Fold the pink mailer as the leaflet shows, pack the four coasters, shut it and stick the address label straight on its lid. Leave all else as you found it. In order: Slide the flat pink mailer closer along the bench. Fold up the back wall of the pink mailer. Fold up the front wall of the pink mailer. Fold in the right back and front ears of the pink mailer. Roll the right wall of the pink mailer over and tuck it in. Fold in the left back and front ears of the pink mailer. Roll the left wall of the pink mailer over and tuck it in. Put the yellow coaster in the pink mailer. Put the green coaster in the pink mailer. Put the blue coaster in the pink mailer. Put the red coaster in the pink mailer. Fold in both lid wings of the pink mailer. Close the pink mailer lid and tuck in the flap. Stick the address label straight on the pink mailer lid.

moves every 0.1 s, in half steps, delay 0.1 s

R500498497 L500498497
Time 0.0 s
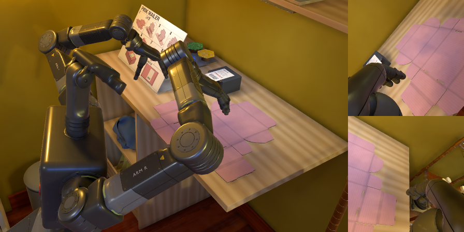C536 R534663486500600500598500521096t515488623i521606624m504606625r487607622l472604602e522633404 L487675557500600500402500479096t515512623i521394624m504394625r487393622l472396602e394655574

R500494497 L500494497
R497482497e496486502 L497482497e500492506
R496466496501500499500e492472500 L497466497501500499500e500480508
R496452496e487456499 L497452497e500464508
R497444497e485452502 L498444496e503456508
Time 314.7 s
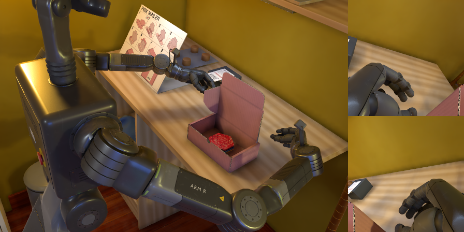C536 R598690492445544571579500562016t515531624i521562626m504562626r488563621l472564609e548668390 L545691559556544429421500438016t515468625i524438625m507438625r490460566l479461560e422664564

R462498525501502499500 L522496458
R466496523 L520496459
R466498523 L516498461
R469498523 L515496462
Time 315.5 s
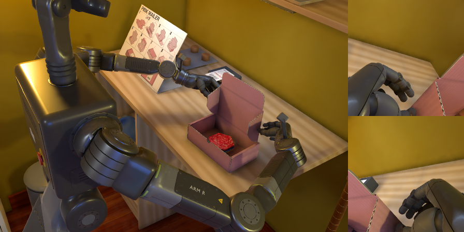C536 R587690501446544572580499561015t514532624i521562626m504562626r488563621l472564609e547671389 L552690546555544429421501439015t514468624i524438625m507438625r490460566l479461560e427662564

R472498534t502499501e505494518 L525498463e531484501
R472498534t503499501 L525498466e533486500
R472498534 L526498464t503500500e531486498
R475496531t503501500 L524498467t503500500e532490497
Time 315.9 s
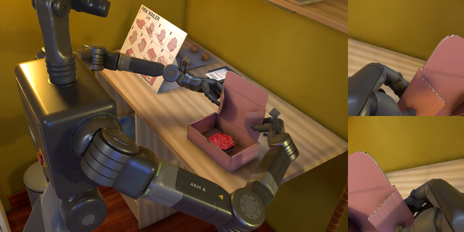C536 R582691507446544572579499561017t514530625i521562626m504562626r488563621l472564609e547670391 L556691541555544429421501439017t514470624i524437625m507438625r490460566l479461560e432660564

R484496521t502502499 L516498476e521492497
Rt502502499 Lt502498500
R497498500
Rt501502499i500500499
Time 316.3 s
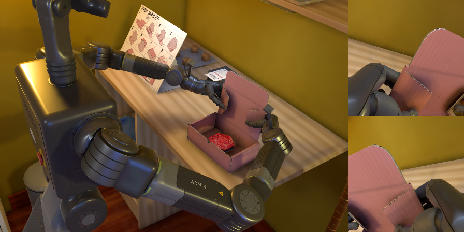C536 R579690511446544572579499561018t515530625i521563626m504562626r488563621l472564609e547670393 L559691537555544429421501439018t516470625i524437625m507438625r490460566l479461560e436658564

hold
Rt500501500i500499500m500494500r500496500l501494500 Lt500499500m500506500
Rt499500500i500501500 Lt499499500
Rm500499499r500495500 Lt499497499m500501499
Rt500507498i500498499m500500498 Lt500491497i499503499m499501498r500500499l500500499
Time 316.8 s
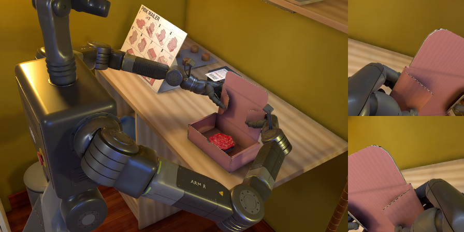C536 R579690511446544572579499561017t515529624i521563625m504559626r488560621l473560609e547670393 L559691537555544429421501439017t515470625i524437625m507440626r490460566l479461560e436658564

Rt501513497i500495499m500499499 Lt502485495i499506498m499503497r500500497l500500497
Rt501515496i499493499m500496499r500498499 Lt502485495i499507498m499506497l501500497
Rm500496499 Lt501490497m500506497r500500497
Ri500495499m500495499r500497499l500498500 L499496499t500495499i499505498m500506498r500500497l501499497
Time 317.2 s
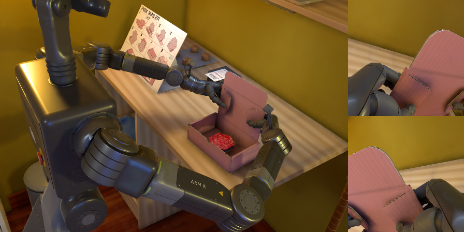C536 R579690511446544572579499561006t515537623i521559624m504558625r487557621l473558609e547670393 L559691536555544429421501439005t516461622i523441624m506441624r490460563l479461557e436658564

Ri500495498 Lm500505498
Rt501508497 Lt500494498r500500497l500500498
Rt501509497m500496498l500499500 Lt501493498r500500497l500500498
Ll500500498
Rl500499500 Lr500499498l500499498
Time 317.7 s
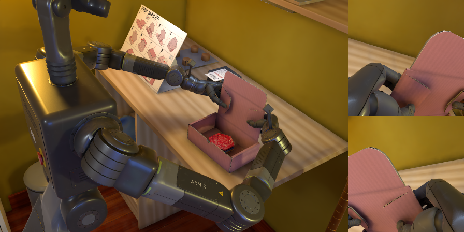C536 R579690511446544572579499561005t515537623i521558624m504557625r487557621l473557609e547670393 L559691536555544429421501439005t516462623i523442624m506442624r490460559l479461554e436658564

Rt500507498i500497499m500497499 Lt500494499i500503500m500504499
Rt500502500i500499500m500499500r500499500 Lt500498500i500501500m500501500r500500501l500500501
Rt500499500i500501500m500501500r500501500l500501500 Lt500501500i500499500m500499500
Rt500499500i500501500m500501500r500502500l500502500 Lt500501499m500499499
Rt500498500i500502500m500502500r500502500l500503500 Lt500502499i500498499m500498499
Rt500498500i500503500m500503500r500503500l500503500 Lt500502500i500497500m500497500
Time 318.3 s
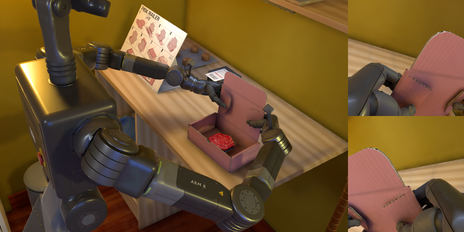C536 R579690511446544572579499561009t515535623i521559624m504558625r487558621l473557610e547670393 L559691537555544429421501439008t515464623i523440624m506441624r491460559l479460553e436658564

Rl500503500 Lt500506500i500494500m500493500r500500501l500500501
Lt500515501i500488501m500488501r500500502l501501502
Rt500500499 Lt500523501i500483501m500484501l501502503
Lt500529500i501480501m500482501r500500502
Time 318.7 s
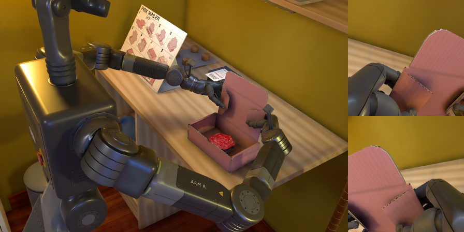C536 R579690511446544572579499561014t515533623i521562624m504561625r487560621l473561610e547670393 L559691536555544429421501439024t515472623i523433624m506433624r491460560l479460555e436658564

Lt501528498i501483501m500483501r500500502l500500502
Lt501521497i500491500m500489500
Ri500499500 Lt500506499r499500502l500500501
Ri500498500 Lt500493502i500499500r499500502l500500502
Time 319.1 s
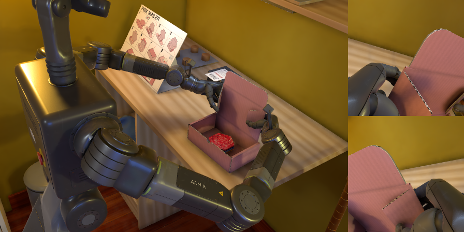C536 R579690511446544572579499561015t515532623i521562624m504561625r487561621l473561610e547670393 L559691536555544429421501439079t516506622i524412626m506412626r491460563l479462557e436658564

Rt501502500 Lt499489502i500499500r500500503
Lt500489502r500500503
Lt499490501r500500503l500499501
Ri500497499 Lt499492501
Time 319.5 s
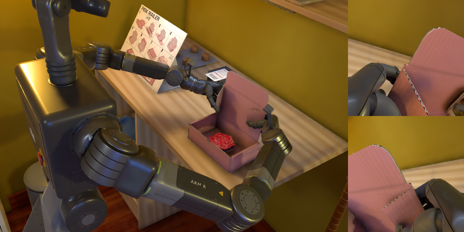C536 R580690511446544572580499561015t515532623i521562625m504561626r487561621l473561610e547670393 L559691537555544429421501439074t515500624i524411626m506411625r490460565l479462559e436658564

R498498496 L497498500t499493500
R512498481t500502500 L481498518
R527498460i500497499 L467498540
R539498444i500496499 L455496554r500500499
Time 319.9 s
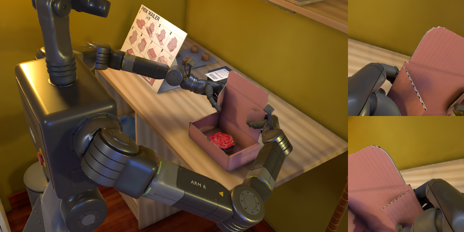C536 R580690510446544572579499561015t515532623i521561625m504561625r487561621l473561610e547670393 L559691537555544429421501439067t515493624i524411626m506411625r490460567l479461560e435658564

R540496440500500500500t500503499 L455494556t500499500
R535498437 L459486558t500501500
R524500433497502500500i499498499 L469478558503500503500t500503500
R505502435491512498500t499500500i500501500 L483464549516498506500t500504500
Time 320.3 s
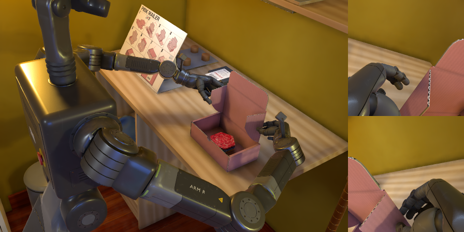C536 R588691498446544572579499561010t516534623i521558624m504561625r487561621l473561610e547670386 L550690550555544429421501439067t515492624i524411626m506411625r490460567l479461560e425661564

R485500439488522495500t500497501i500504501m500503500r500504500l500505500e503462409 L496454537529494510500
R470500449487526494500t500496502i500505502l500506500e506442409 L506452524533494508500
R462500458487526494500t500496501i500504501e508434424 L511456515530494508500e516438515
R460500467488522495500e504446445 L513460512526496507500
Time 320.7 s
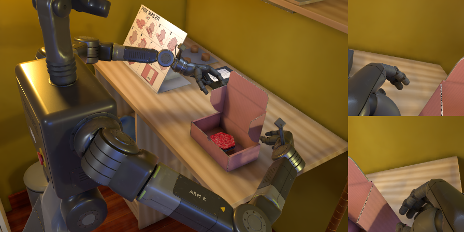C536 R587691489455550574586501551015t515532624i521561625m504563625r487564621l473565610e547664373 L549684557555556438422506437070t515496624i524411626m506411625r490460567l479461560e425653567

R456502469490520496500 L515458513526494507500
R453502469490522496500 L515456513526494507500
R451502467488524495500i500501501e468538464 L516456512527494508500
R455506473488524495500e466552475 L521450513532494509500
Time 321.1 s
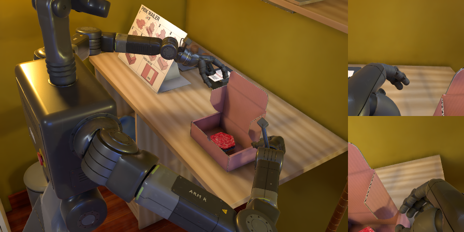C536 R580692483468557575592501538019t515530624i521563625m503564626r487565621l472567610e546658363 L552677560554568450424513436070t515496624i524411626m506411625r490460567l479461560e428645569

R455512481487524494500e471552490 L524442516536494511500
R463522505491520495500e482548514 L528436517540492512500
R478528531496512496500 L529438512542492510500
R492528539 L533444500543494512500
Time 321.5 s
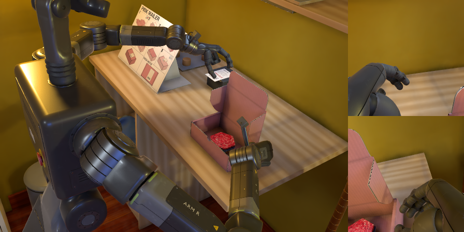C536 R571696480483564575597500523019t515530624i521564626m503564626r487565621l472567610e540670362 L557666564550582472426524437070t515496624i524411626m506411625r490460567l479461560e437637568

R499516526 L536452487542496513500
L541460466541500515500
R497498497 L546470445541504515500e572462470
L550478426542508516500
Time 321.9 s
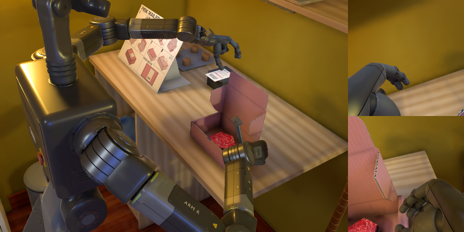C536 R571699485483564575598500522019t515530624i521564626m503564626r487565621l472567610e540672365 L563659564544590493425532442070t515496624i524411626m506411625r490460567l479461560e445633566

L552486415541510517500
L541492430533508514500
L523496459519504509500
L505496488
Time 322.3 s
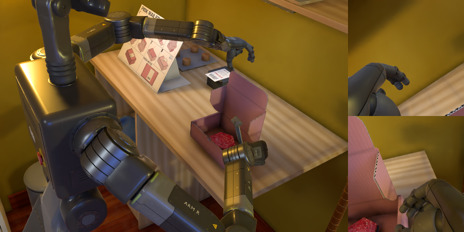C536 R571699484483564575598500522019t515530624i521564626m503564626r487565621l472567610e540672365 L572656550535593515418537456070t515496624i524411626m506411625r490460567l479461560e460627558

hold
hold
hold
hold
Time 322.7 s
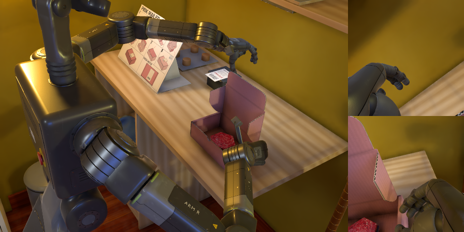C536 R571699484483564575598500522019t515530624i521564626m503564626r487565621l472567610e540672365 L573656549533593517418537457070t515496624i524411626m506411625r490460567l479461560e461626557

R492504500500512500500 L490504526486502495500t500494500i500505500m500506500
R483510501500520500500 L479508554471502490500t500488500i500511500m500511500
R480514501500518500500 L470512575459502485500t500488500i500511500m500512500
R486512504500510500500 L469514574459504485500t500489500i500511500m500512500e444526530
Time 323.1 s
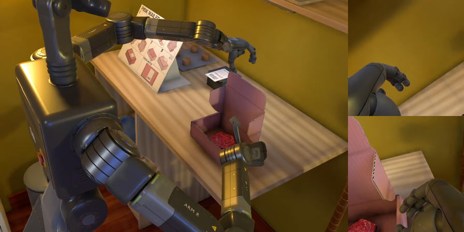C536 R570700484488564576599500516019t515530624i521564626m503564626r487565621l472567610e539675366 L572657553535593510418536455059t515490624i524416626m506417625r490460567l479461560e458628559

R494512500 L470518564459504485500t500490500i500512500m500512500e448522526
R497514500e499506501 L472524553458504487500t500491500i500512500m500512500
L472532537458504490500t500490500m500505500
L470536527458506490500t500492500i500506500m500505500
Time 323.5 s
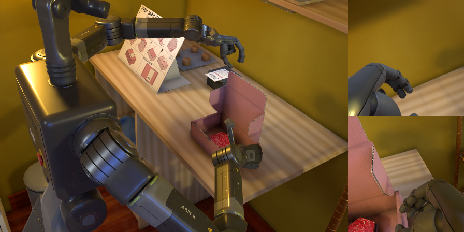C536 R569703485491564576599500512019t515530624i521564626m503564626r487565621l472567610e537679367 L567661564543589484420530448030t515477624i524431626m506432625r490460567l479461560e447633565

L468552515460508491500t500496500i500504500
R499500499 L466556508460508491500t500498499i500503499m500502499
L467560498458508492500t501487496i499508498m500507497r500500498l500500498
L467562495458506492500t500497499i500502499m500502499r500500499l500500499
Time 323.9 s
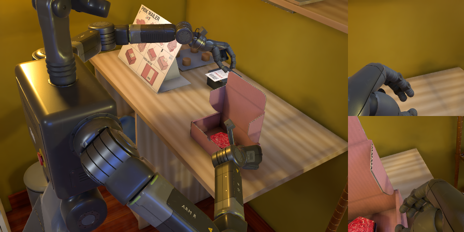C536 R569703485491564576599500512019t515530624i521564626m503564626r487565621l472567610e537678367 L562669567547578460419520445018t515470624i524438625m506437625r490460567l479461560e440641566

L467564492458506492500t501491498i499504499m500504499r500500498l500500498
L467564492458508492500t500506502i501496501m500497502r500500501l500500501
L467564492458508492500
L470562489461508492500
